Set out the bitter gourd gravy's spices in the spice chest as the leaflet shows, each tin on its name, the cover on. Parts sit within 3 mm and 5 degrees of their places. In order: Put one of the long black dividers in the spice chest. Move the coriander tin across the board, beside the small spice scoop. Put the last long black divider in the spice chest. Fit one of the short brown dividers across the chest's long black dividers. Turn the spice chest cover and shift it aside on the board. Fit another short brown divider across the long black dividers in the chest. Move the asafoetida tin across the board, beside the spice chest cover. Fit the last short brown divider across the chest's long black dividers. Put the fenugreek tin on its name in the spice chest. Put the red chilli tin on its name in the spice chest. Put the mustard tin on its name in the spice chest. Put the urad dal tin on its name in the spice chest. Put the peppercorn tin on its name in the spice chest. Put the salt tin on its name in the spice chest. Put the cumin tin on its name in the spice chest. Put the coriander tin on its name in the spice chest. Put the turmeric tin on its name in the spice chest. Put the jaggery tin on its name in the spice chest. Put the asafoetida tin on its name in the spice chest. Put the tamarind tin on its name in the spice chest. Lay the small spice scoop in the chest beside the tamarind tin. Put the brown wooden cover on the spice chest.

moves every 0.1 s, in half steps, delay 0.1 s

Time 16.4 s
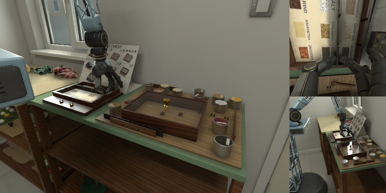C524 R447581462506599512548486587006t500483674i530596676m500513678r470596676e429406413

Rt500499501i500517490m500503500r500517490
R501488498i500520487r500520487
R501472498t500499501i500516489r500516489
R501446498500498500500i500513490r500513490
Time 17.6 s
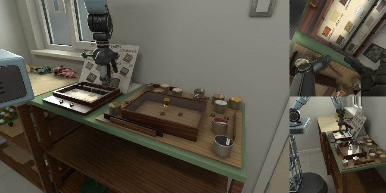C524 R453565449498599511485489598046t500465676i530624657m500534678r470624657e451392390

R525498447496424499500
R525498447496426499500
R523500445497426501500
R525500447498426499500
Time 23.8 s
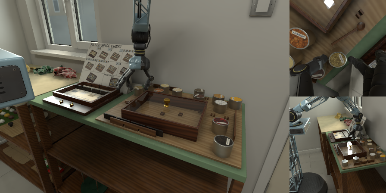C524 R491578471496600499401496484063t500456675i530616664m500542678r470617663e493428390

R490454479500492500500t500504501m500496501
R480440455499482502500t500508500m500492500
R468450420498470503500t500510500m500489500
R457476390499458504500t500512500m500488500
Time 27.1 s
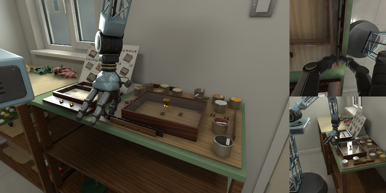C524 R462583403494599489452487413004t500486676i530621660m500513678r470624657e495411369

Rt500501499m500499499
Rt500511494i500502498m500482491r500497503
R500498500t500522488i500498501m500465480r500494505
R500488500t500529483i500495504m500456471r500493506
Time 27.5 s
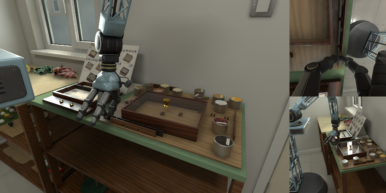C524 R462583403494599489452487413000t500488675i530620661m500511677r470623658e495411369

R500472500i500494505r500492506
R500448500i500495503m500458472r500492506
R499422502i500496502r500492506
R493402507t500528484i500497502r500492505e479438425
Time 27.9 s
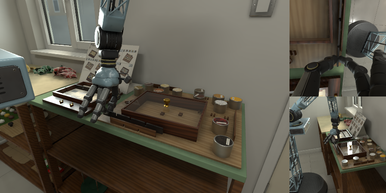C524 R462575403495599489452488413000t500489675i530610668m500510677r470614665e492403362

R480394518i500492505r500492505e472440432
R454424546501500503500i500492505r500492505e470464484
R426462575i500495503r500492505e472494541
R410490591i500497501r500492504e477516576
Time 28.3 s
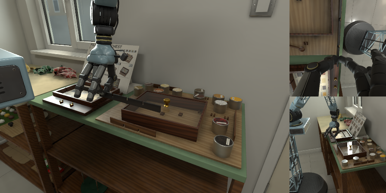C524 R457558408495599489452488413000t500489675i530604672m500510677r470605671e486394354

R409500590
R408504587i500497501r500495502
R409506590i500496502r500496502
R409506590i500495502
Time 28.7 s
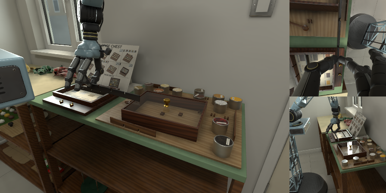C524 R436557429494599489452487413000t500489675i530600674m500510677r470597675e479400377

R410504589502500501500
R410504589
R410504589
R410504589502500501500
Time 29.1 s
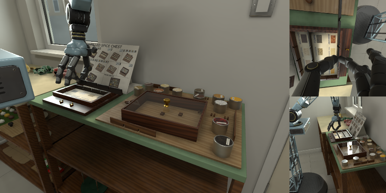C524 R417558448493599489452487413000t500489675i530595676m500510677r470594677e470408395

R410504589
R410508589
R415514585
R435536562e466554559
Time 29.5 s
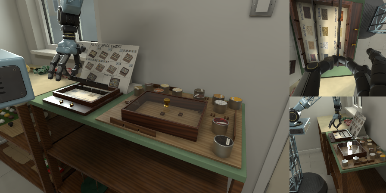C524 R400559465493599489452487413000t500489675i530595676m500510677r470594677e462415407

R461554539503500502500e479554549
R483552518e488538531
R495534504
R499516497
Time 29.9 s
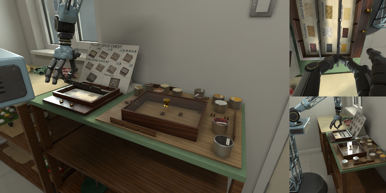C524 R390568475492599489452487413000t500489675i530595676m500510677r470594677e456425418

R503506499
hold
R501500498
hold
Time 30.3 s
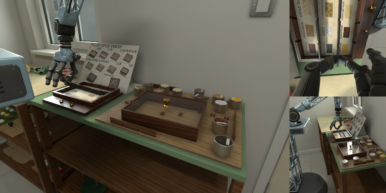C524 R390571475492599490452487413000t500489675i530595676m500510677r470594677e456426418

hold
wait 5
R501502498
R499506497501500498500
R501508496
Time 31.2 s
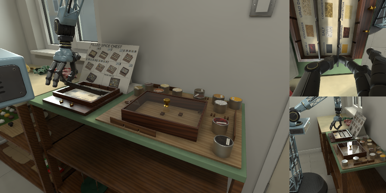C524 R390571474492599490452487413000t500489675i530595676m500510677r470594677e455426418

R501506496501500498500
R501506498501500498500
R500506500
R498506499
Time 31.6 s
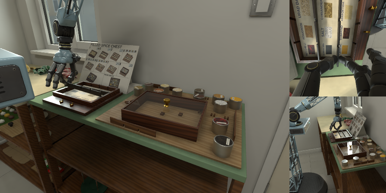C524 R390572474493599491452489413000t500489675i530595676m500510677r470594677e455426419

R500506500
R500504500
R500504500500498500500
R501502498500500500500
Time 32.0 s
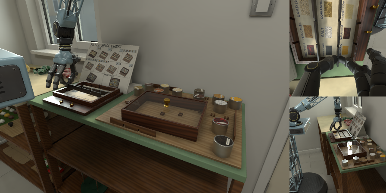C524 R390574474493599491452489413000t500489675i530595676m500510677r470594677e454427419

R501502498
R501502498
R503504499499500497500
R503504499
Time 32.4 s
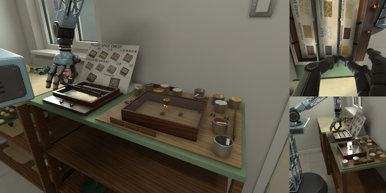C524 R390574474493599491452489413000t500489675i530595676m500510677r470594677e454427419

R500506500
R500508500498500499500
R500508500
R497510501499500497500
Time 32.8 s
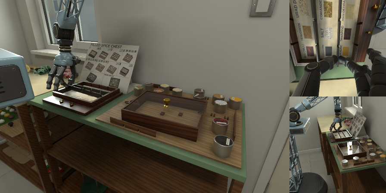C524 R390576474494599490452489413000t500489675i530595676m500510677r470594677e453428421

R497514501499500497500
R497516501
R500516500
R500512500
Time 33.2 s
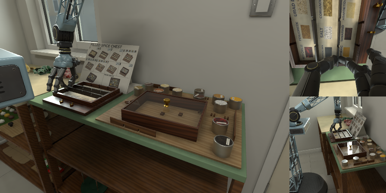C524 R390579474496599490452489413000t500489675i530595676m500510677r470594677e452430422

R500508500
hold
hold
R501498498498500499500
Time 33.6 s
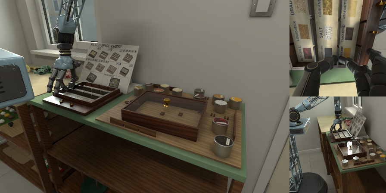C524 R390581474496599490452489413000t500489675i530595676m500510677r470594677e452431423

hold
hold
R500502500
R500504500t500521489i500499500m500466480
